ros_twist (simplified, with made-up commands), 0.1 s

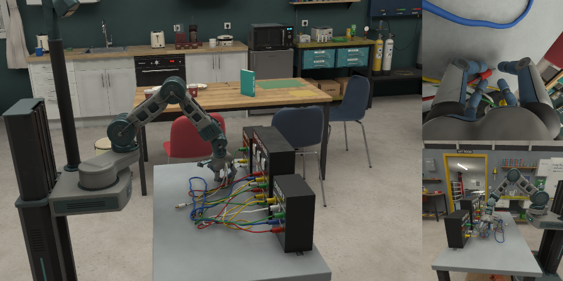R 577 251 32, 14 50 -85, 48 72 50, 37, tips 0 -28 157, 28 0 157, 0 28 157, -28 0 158. Base. Camera 348 -1524 862, 9 93 -35, 99 -11 -3

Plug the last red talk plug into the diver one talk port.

twist: {linear: {x: 0.005, y: -0.007, z: -0.007}, angular: {x: 0.22, y: 0.21, z: 0.08}}
gripper: {position: 0.037}
thumb: {thumb_x: 0.000, thumb_y: 0.000, thumb_z: 0.000}
index: {index_x: 0.000, index_y: 0.000, index_z: 0.000}
middle: {middle_x: 0.000, middle_y: 0.000, middle_z: 0.000}
ring: {ring_x: 0.000, ring_y: 0.000, ring_z: 0.000}
cmd_vel: {linear: {x: 0.000, y: 0.000}, angular: {z: 0.00}}
